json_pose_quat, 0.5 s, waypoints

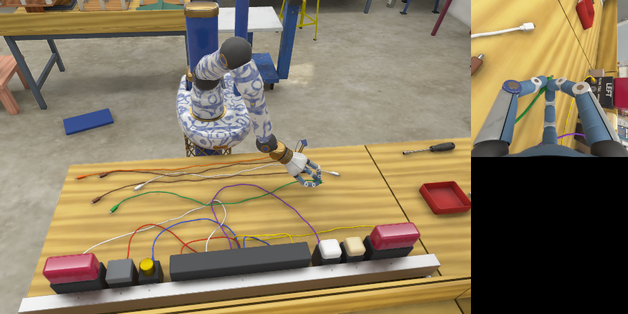R 448 382 63, 27 78 -57, 90 1 43, 3, tips 0 -13 146, 3 2 141, -11 8 145. Base. Camera 1170 -39 962, -69 10 -72, 12 99 2
{"arm": {"position": [0.448, 0.382, 0.063], "rotation": [0.157, -0.554, -0.692, -0.435], "gripper": 0.003, "thumb": [0.000, -0.013, 0.146], "index": [0.003, 0.002, 0.141], "middle": [-0.011, 0.008, 0.145]}, "base": [0.000, 0.000, 0.000]}

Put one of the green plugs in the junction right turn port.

{"arm": {"position": [0.503, 0.324, 0.082], "rotation": [0.084, -0.653, -0.589, -0.469], "gripper": 0.000, "thumb": [0.000, -0.002, 0.141], "index": [-0.002, -0.001, 0.138], "middle": [0.000, -0.004, 0.138]}}
